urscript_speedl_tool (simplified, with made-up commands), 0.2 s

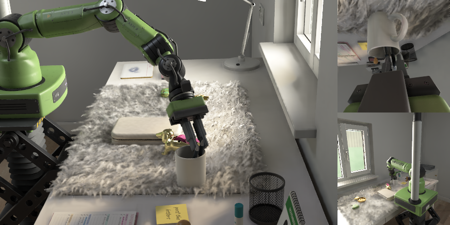R 49 579 1155, 27 72 -64, 92 0 39, 18. Camera 697, -2 39 92, 100 5 0

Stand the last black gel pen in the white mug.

speedl(in_tool([0.000, 0.000, 0.000, 0.00, 0.00, 0.00]), a=5)
rq_move(190)
